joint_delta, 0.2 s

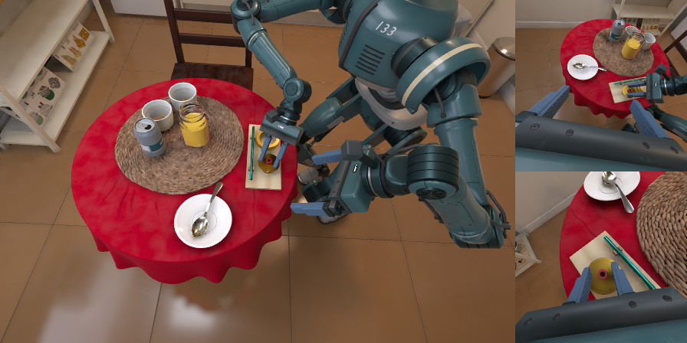R joints 80 8 -101 108 -141 65 72, 412 130 39, 48 42 -77, 65 -76 0, 36. L joints 22 64 14 117 -85 91 -15, 427 328 247, 50 -50 -71, -71 -70 0, 110. Torso joints 259. Base. Camera 637 530 706, -23 -48 -85, -94 35 5

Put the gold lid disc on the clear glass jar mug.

R500500500500500500500472 B500500500
